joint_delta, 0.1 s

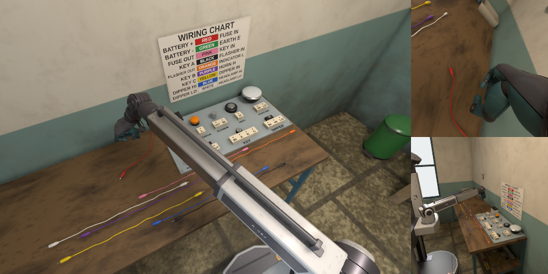R joints -23 98 296 24 -74 -62, 788 397 152, 14 -10 -99, 17 98 -7, 4, tips 18 31 104, 18 64 105, 6 36 87, -9 32 78, -18 32 70. Torso joints 552. Base. Camera 118 295 841, 61 -23 -76, -39 -92 -3

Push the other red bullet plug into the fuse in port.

R490485510492488643499t499499500i500500500m500500500r500500499l500500500 B500500500
